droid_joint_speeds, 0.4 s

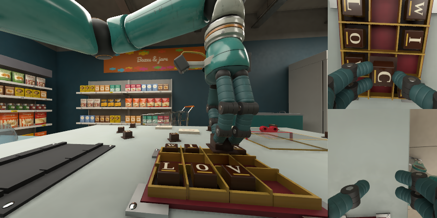R joints 110 93 -52 128 116 -101 -128, 378 -258 134, 1 0 -100, -97 -25 -1, 32, tips 0 -25 145, 12 24 146, -12 24 146. L joints 127 45 -74 114 -74 91 112, 387 3 70, -1 2 -100, 97 25 -1, 23, tips 0 21 145, 12 -19 146, -12 -19 146. Torso joints 365. Base. Head 20 0. Camera 177 31 110, 94 35 0, 35 -94 0

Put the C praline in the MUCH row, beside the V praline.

[0.00, 0.00, 0.00, 0.00, 0.00, 0.00, 0.00, 0.75, 0.000, 0.000, 0.000, 0.000, 0.000, 0.000, 0.000, 0.000, 0.000, -0.02, 0.00, -0.01, 0.02, -0.02, -0.02, 0.02, 0.94, 0.000, -0.007, -0.003, 0.000, 0.006, 0.000, 0.000, 0.005, 0.000, 0.000, 0.000, 0.000, 0.000, 0.00, 0.00]
